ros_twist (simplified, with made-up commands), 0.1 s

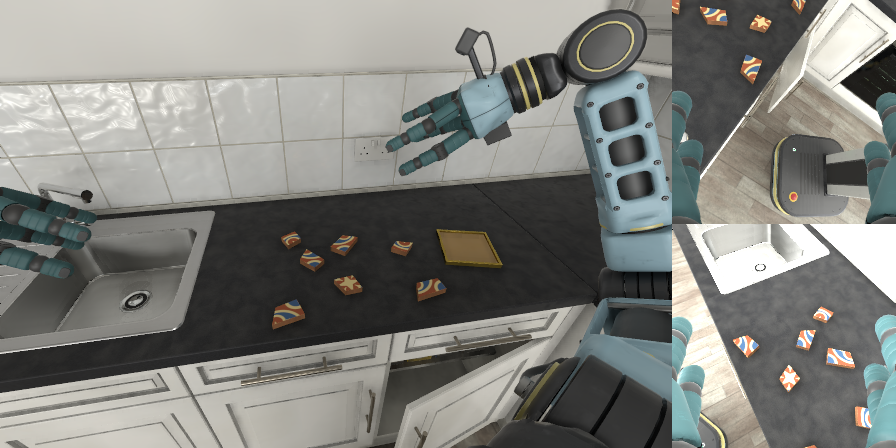R 408 -407 364, 70 46 -55, 56 -83 1, 112, tips 19 -66 131, 19 66 131, -19 66 131, -19 -66 131. L 518 21 310, -21 -75 -63, -94 -3 34, 112, tips 19 66 131, 19 -66 131, -19 -66 131, -19 66 131. Base. Camera 123 -55 520, 65 -49 -58, -60 -80 0

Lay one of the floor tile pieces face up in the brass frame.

right_twist: {linear: {x: 0.004, y: -0.001, z: -0.002}, angular: {x: 0.00, y: 0.00, z: 0.00}}
right_gripper: {position: 0.112}
right_thumb: {thumb_x: 0.000, thumb_y: 0.000, thumb_z: 0.000}
right_index: {index_x: 0.000, index_y: 0.000, index_z: 0.000}
right_middle: {middle_x: 0.000, middle_y: 0.000, middle_z: 0.000}
right_ring: {ring_x: 0.000, ring_y: 0.000, ring_z: 0.000}
left_twist: {linear: {x: 0.005, y: -0.001, z: -0.001}, angular: {x: 0.02, y: 0.02, z: 0.00}}
left_gripper: {position: 0.112}
left_thumb: {thumb_x: 0.000, thumb_y: 0.000, thumb_z: 0.000}
left_index: {index_x: 0.000, index_y: 0.000, index_z: 0.000}
left_middle: {middle_x: 0.000, middle_y: 0.000, middle_z: 0.000}
left_ring: {ring_x: 0.000, ring_y: 0.000, ring_z: 0.000}
cmd_vel: {linear: {x: 0.128, y: -0.226}, angular: {z: 0.23}}
